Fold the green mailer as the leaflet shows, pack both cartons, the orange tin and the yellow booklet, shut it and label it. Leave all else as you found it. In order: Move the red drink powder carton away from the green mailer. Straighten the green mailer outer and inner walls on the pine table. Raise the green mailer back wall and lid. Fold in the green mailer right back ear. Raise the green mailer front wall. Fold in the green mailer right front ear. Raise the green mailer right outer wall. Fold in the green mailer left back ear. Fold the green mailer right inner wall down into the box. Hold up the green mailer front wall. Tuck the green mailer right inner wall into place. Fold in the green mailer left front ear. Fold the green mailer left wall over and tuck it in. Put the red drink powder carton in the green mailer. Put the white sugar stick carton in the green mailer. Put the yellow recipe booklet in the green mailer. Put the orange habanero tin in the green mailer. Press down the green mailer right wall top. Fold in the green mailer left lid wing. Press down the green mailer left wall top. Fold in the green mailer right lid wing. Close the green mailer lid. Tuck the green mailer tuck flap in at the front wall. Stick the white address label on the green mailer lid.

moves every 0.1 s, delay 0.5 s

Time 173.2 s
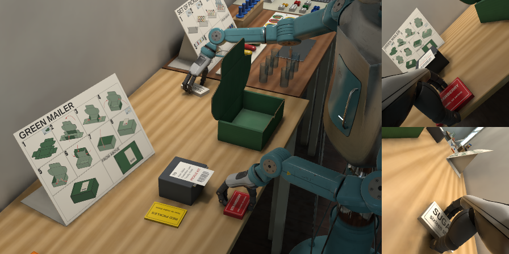C534 R506761716485598514431500427058t515508625i521581625m504581625e595700712 L536761541500600500591500459061t515492625i521413626m504420626e616706488

R500500500t501519497i500490498m500496498 Li500503499
Rt501519497i500489498m500495498 Li500504500
Rt501520498i500487498m500492499 Li500505500
Li500505500
Li500505500
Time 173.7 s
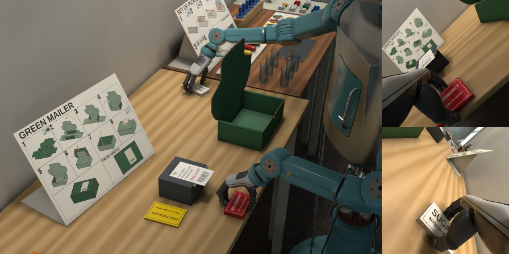C534 R506761716485598514431500427052t515510625i521577626m504577626e595700712 L536761541500600500591500459059t515493625i521417626m504421625e616706488

Rt501520497 Lt500493500i500503499m500501500
Lt501485499i500506499m500504500
R500488500 L500490500t501479498i500510498m500506499
R500466500 L500471500t501482498i500512498
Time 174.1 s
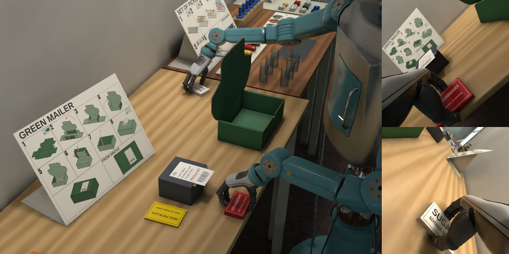C534 R506761716485598514431500427050t515512624i521577625m504577625e595700712 L536761541500600500591500459057t515493625i521422626m504421625e616706488

R501450501 L500457500t501481498i500515498m500508499
R503446501 L500453500
R511451501 L500453500
R525460501 L500453500
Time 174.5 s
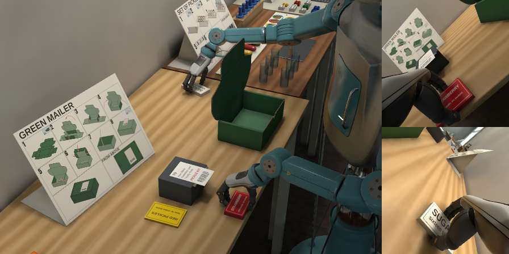C534 R506760716485598514431500427050t516512625i521577625m504577626e595700712 L536761541500600500591500459054t515491625i521422625m504422625e616706488

R535473501500499500500e536476528 L500463500
R538486501499498500500 L501482500
R537495501499498500500e536466523 L500496500
R533499500e531465518
